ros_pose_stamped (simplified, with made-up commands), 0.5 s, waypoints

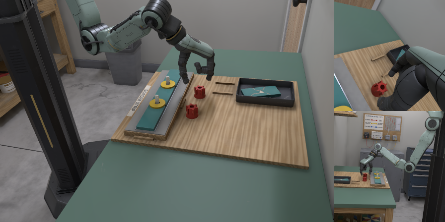R 506 -320 86, -1 -2 -100, 100 4 -2, 38, tips 19 17 149, 20 95 150, 8 52 89, -14 48 79. Camera 328 -1161 555, 6 82 -57, 99 -13 -7
pose: {position: {x: 0.5062, y: -0.3204, z: 0.0857}, orientation: {x: 0.692, y: 0.722, z: -0.013, w: 0.003}}
gripper: {position: 0.0377}
thumb: {thumb_x: 0.0190, thumb_y: 0.0170, thumb_z: 0.1485}
index: {index_x: 0.0198, index_y: 0.0952, index_z: 0.1501}
middle: {middle_x: 0.0079, middle_y: 0.0523, middle_z: 0.0893}
ring: {ring_x: -0.0136, ring_y: 0.0481, ring_z: 0.0793}

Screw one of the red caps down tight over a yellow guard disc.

pose: {position: {x: 0.5119, y: -0.3231, z: 0.0776}, orientation: {x: 0.685, y: 0.729, z: -0.001, w: 0.001}}
gripper: {position: 0.0369}
thumb: {thumb_x: 0.0195, thumb_y: 0.0180, thumb_z: 0.1486}
index: {index_x: 0.0198, index_y: 0.0941, index_z: 0.1501}
middle: {middle_x: 0.0079, middle_y: 0.0522, middle_z: 0.0892}
ring: {ring_x: -0.0136, ring_y: 0.0487, ring_z: 0.0789}
